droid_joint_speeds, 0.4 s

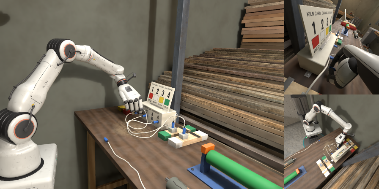R joints -41 33 80 -68 94 108, 641 290 39, 25 5 -97, 20 -98 0, 0, tips 24 51 156, 26 79 158, 9 64 89, -15 61 80, -31 59 72. Torso joints 398. Base. Camera 266 -809 443, 33 91 -24, 94 -33 5

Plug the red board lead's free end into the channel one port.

[-0.13, -0.34, 0.46, 0.02, -0.09, 0.26, 1.00, 0.000, 0.002, 0.000, 0.000, 0.000, 0.000, 0.000, 0.000, 0.000, 0.000, 0.000, 0.000, 0.000, 0.000, 0.000, 0.000, 0.000, 0.000, 0.000]
